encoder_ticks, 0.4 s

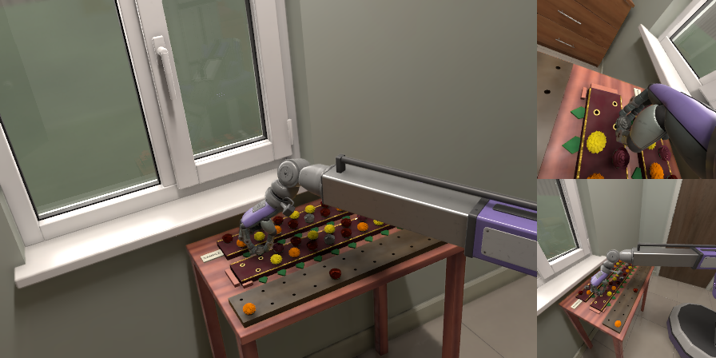R joints -40 92 306 23 -62 -40, 670 616 47, 0 0 -100, 28 96 0, 21, tips 15 30 122, 24 65 123, 6 66 122, -8 28 65, -17 31 57. Torso joints 468. Camera -427 711 804, 88 -11 -46, -19 -97 -12
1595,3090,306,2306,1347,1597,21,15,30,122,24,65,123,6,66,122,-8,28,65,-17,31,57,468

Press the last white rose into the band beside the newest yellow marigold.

1595,3087,305,2306,1350,1596,5,18,55,111,22,50,119,6,52,117,-8,29,63,-17,31,58,468
